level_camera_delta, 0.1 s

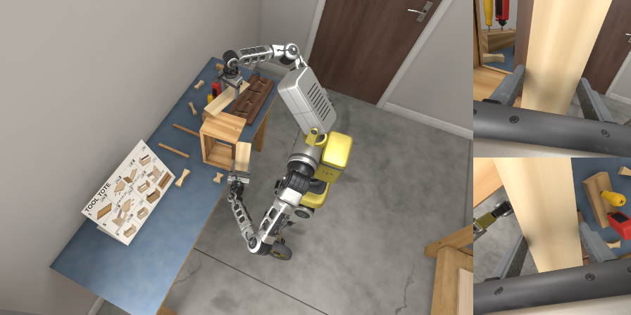R -1 1115 1070, 0 100 0, -78 0 62, 71. L 65 1367 805, 17 -1 98, 98 0 -17, 71. Base. Camera 1473, 2 85 52, 100 -3 0

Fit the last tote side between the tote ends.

R500500500500500500490 L496501496499515500490
